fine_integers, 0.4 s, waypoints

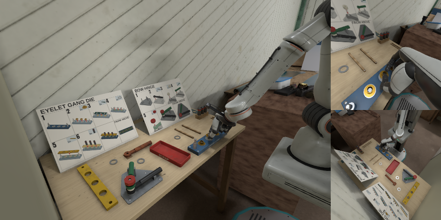R 484 92 45, 35 13 -93, 39 -92 2, 4, tips 24 48 155, 26 83 156, 10 63 93, -14 59 83, -31 58 75. Base. Camera 81 828 546, 66 -64 -39, -71 -71 -2
48361,9161,4481,-29647,-5995,-5842,392,2376,4762,15465,2581,8290,15634,955,6278,9324,-1398,5937,8311,-3075,5810,7528,0,0,0

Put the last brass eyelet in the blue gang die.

48401,9157,4247,-29646,-5989,-5848,0,2390,5010,15364,2639,8013,15489,957,6278,9365,-1403,5906,8400,-2973,5706,7649,0,0,0
